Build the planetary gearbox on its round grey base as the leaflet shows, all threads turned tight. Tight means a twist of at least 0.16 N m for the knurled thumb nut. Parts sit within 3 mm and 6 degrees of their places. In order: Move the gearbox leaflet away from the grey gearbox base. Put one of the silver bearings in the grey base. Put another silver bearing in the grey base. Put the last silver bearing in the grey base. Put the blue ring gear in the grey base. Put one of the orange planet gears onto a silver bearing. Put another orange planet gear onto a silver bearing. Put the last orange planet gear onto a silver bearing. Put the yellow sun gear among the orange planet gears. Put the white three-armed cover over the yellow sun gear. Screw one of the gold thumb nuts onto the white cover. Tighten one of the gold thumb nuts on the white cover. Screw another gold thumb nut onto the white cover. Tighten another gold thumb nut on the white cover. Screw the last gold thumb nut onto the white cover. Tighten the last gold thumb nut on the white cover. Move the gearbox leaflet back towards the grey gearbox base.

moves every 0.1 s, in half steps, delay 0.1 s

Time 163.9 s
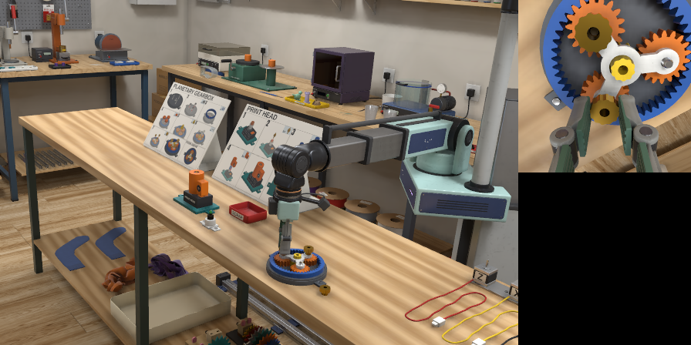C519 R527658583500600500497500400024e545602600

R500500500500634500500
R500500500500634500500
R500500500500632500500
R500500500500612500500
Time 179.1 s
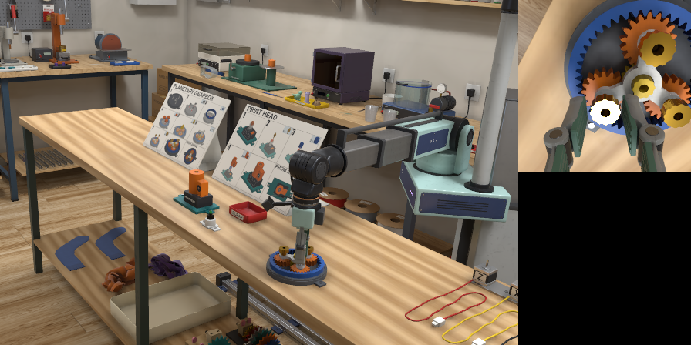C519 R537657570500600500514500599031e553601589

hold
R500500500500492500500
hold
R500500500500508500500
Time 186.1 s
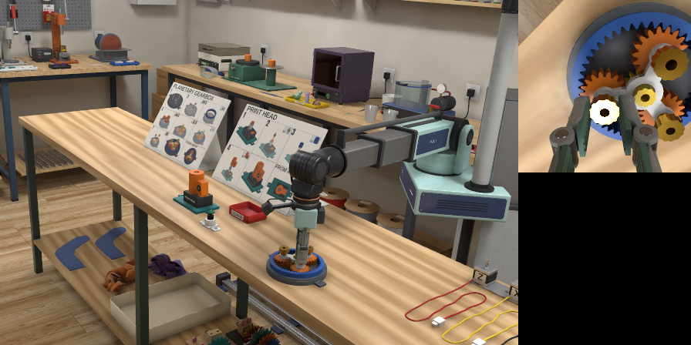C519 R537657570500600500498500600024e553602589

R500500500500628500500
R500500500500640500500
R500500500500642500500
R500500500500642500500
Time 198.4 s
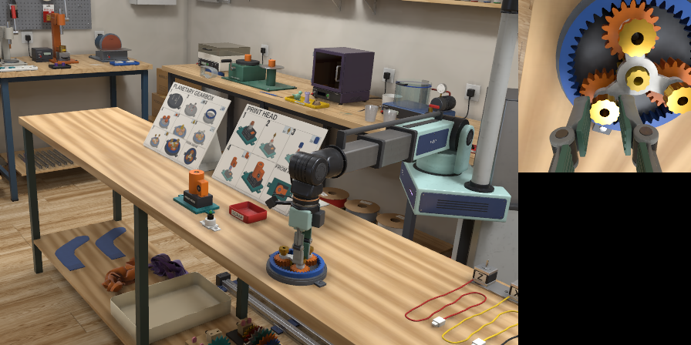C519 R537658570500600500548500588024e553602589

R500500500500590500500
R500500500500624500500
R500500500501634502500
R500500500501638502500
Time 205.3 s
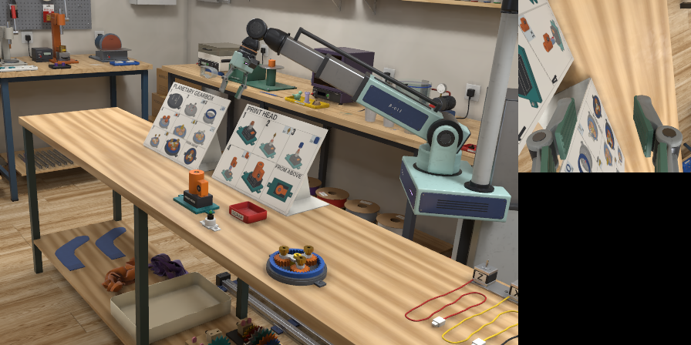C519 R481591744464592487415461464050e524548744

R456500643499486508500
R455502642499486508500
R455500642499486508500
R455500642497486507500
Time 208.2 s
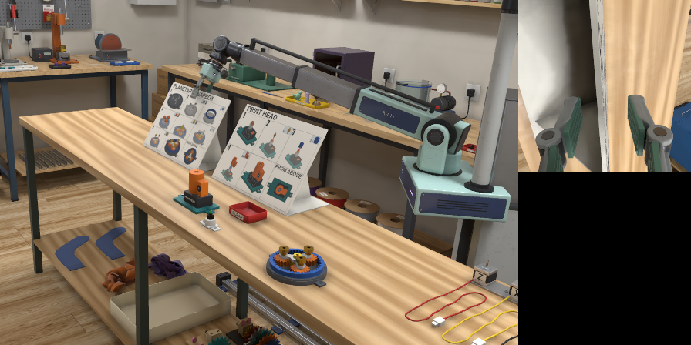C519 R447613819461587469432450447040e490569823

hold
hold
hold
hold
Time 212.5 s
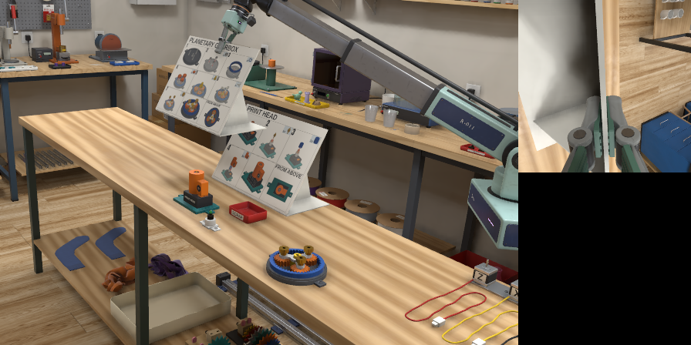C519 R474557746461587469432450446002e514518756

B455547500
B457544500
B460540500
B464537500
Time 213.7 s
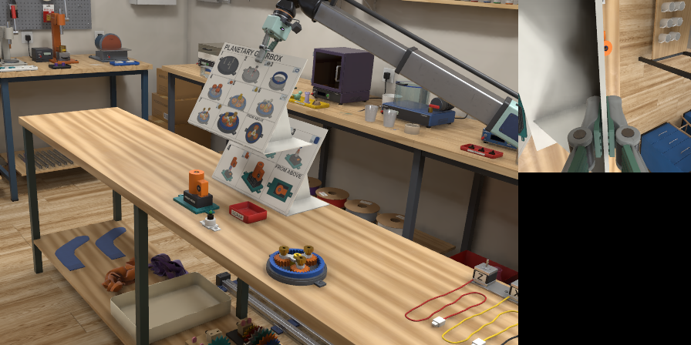C519 R506557706461587469432450447002e549518713

hold
hold
hold
R512498486
R528498470
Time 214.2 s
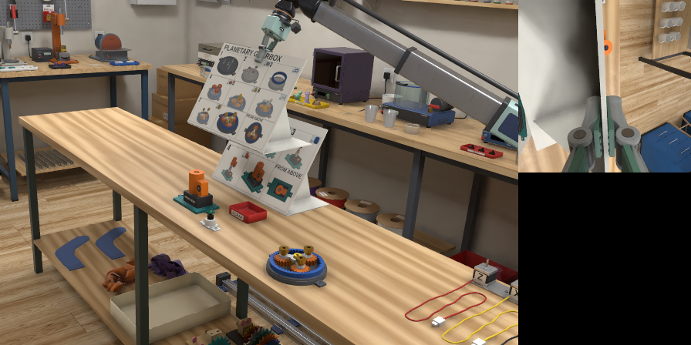C519 R506557706461587469432450447002e549518713

R552498439
R573498414
R589496395
R598496386
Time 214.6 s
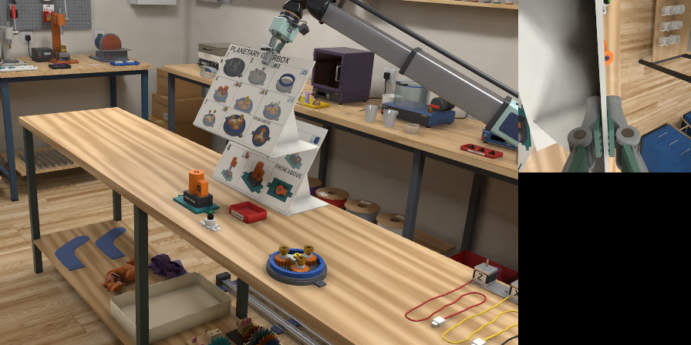C519 R514557698461587470432450447002e557518705

R599498385
R601500384498498501500
R601498384
R601498384
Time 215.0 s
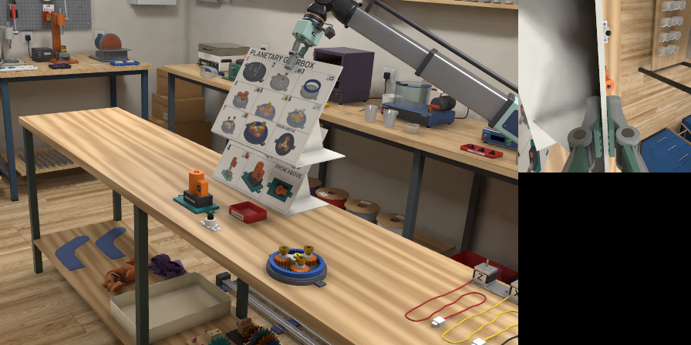C519 R531557677460587470432450447002e574519686

R601498384
R600498382
R600498382
R601498384
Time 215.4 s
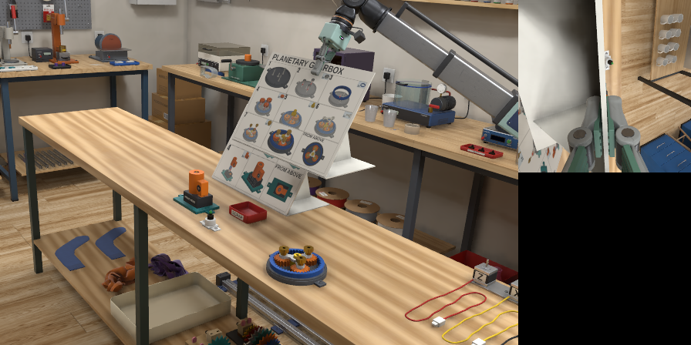C519 R549557657461587469432450446002e592520667

R601498384
R601498384
R601500384
R599502388498498501500
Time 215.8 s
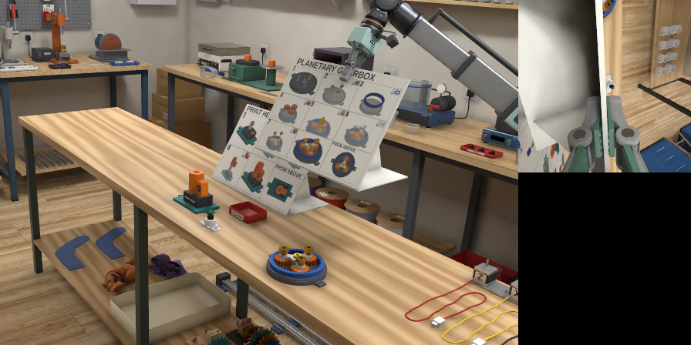C519 R567557636460587470432450446002e610522649

R593518410
R587536439
R576568482
R567590513
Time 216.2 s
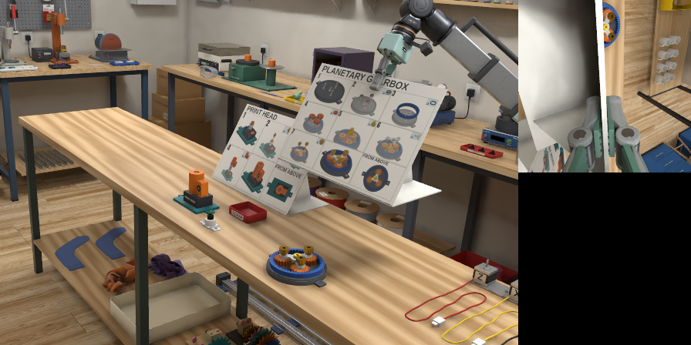C519 R584560619460586469432450446002e626526634

R560606535
R559612543
R559612546
R555612544
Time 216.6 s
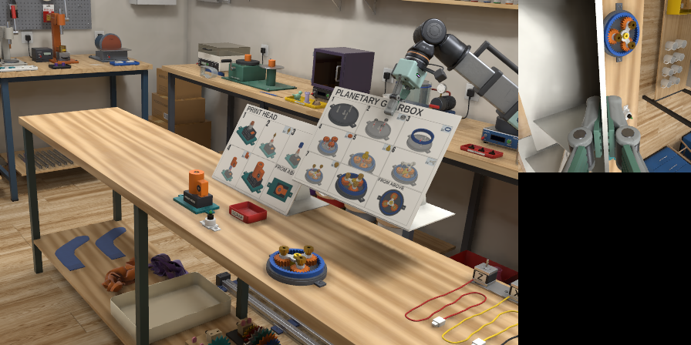C519 R595578623460586468433449446002e638542637

R546610536
R535608527
R521600515
R510588507
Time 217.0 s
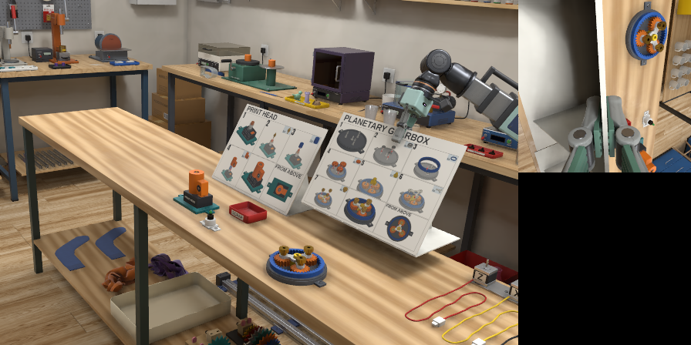C519 R603598630460586468433449446002e647560642

R504566502
R501544502
R500526500
R500516500502500499534
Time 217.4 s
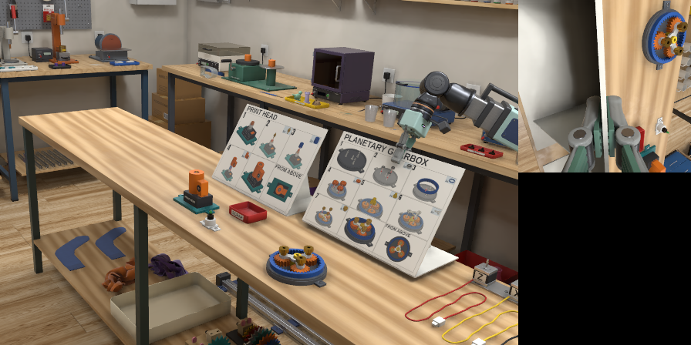C519 R605612631460586469433450446002e649572643

hold
hold
hold
hold
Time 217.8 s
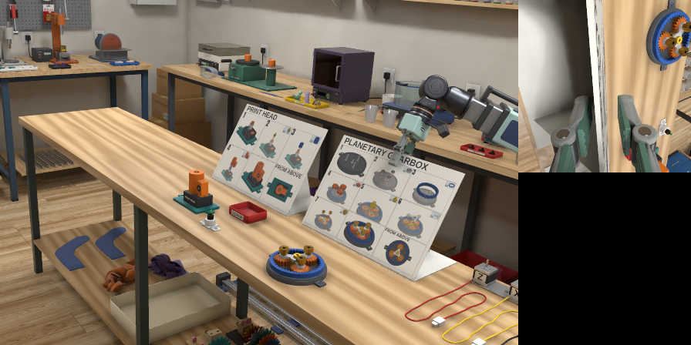C519 R604613631461587469432450446035e649573642

hold
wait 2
R505490504
R512474509500500500540
R523448518
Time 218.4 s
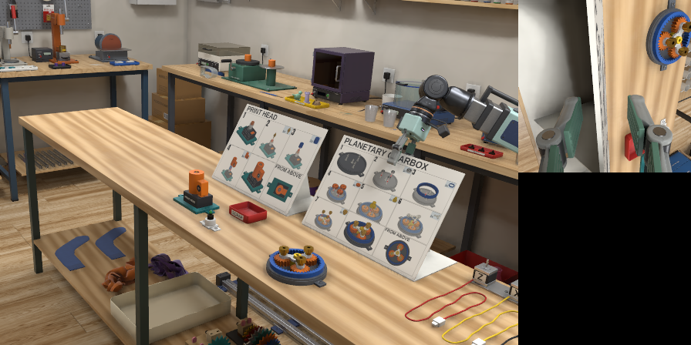C519 R605613631461587469432450446040e649573642

R533426525
R540414530
R541414532
R532430526
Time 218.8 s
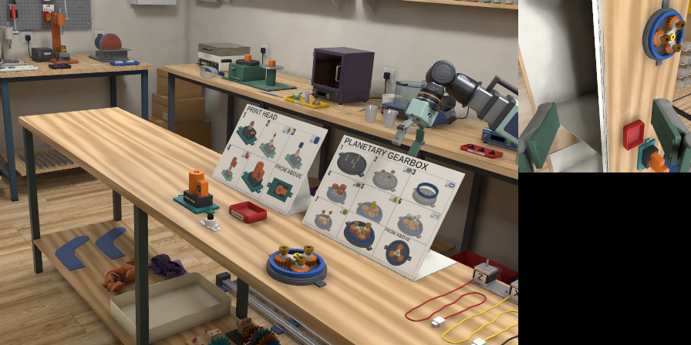C519 R610601635461587469432450446080e653564646

R523450518
R512474509
hold
R501498502
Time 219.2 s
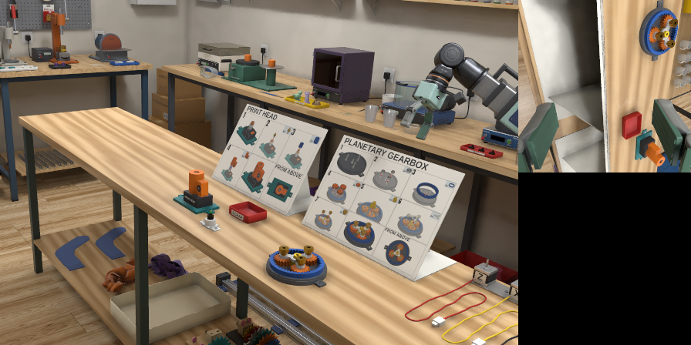C519 R614591639461587469432450446080e657555649

hold
hold
hold
hold
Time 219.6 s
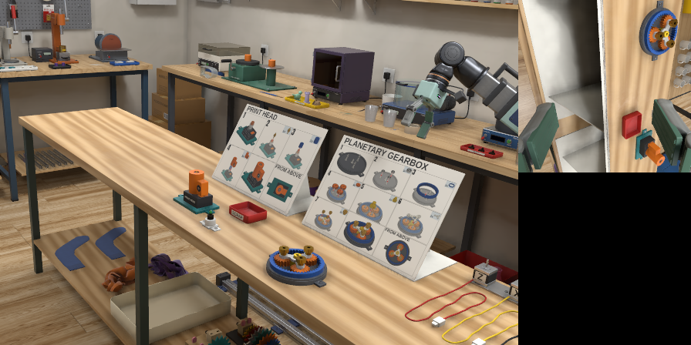C519 R615591639461587469432450446080e657555649

hold
hold
hold
hold
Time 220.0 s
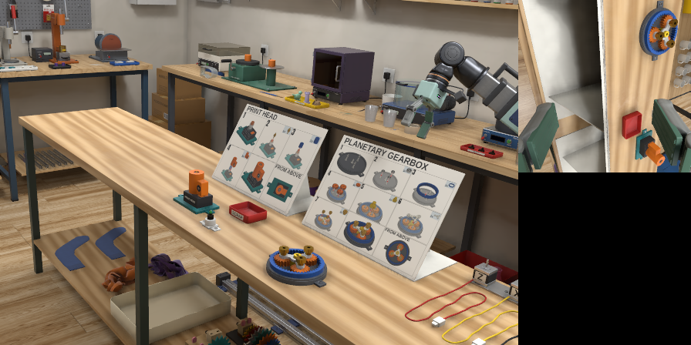C519 R615591639461587469432450446080e657555649

hold
hold
hold
hold
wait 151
done
